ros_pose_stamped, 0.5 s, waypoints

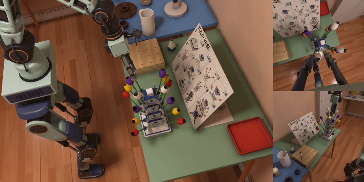R 447 -190 324, 16 -18 -97, -2 -98 18, 43. Base. Camera 437 -905 1212, 1 57 -82, 97 -20 -13
pose: {position: {x: 0.4466, y: -0.1899, z: 0.3239}, orientation: {x: 0.992, y: -0.003, z: 0.083, w: 0.090}}
gripper: {position: 0.0434}
base: {forward: 0.0000, left: 0.0000, turn_left: 0.000}

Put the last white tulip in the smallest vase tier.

pose: {position: {x: 0.4439, y: -0.1131, z: 0.3657}, orientation: {x: 0.994, y: 0.028, z: 0.074, w: 0.073}}
gripper: {position: 0.0384}
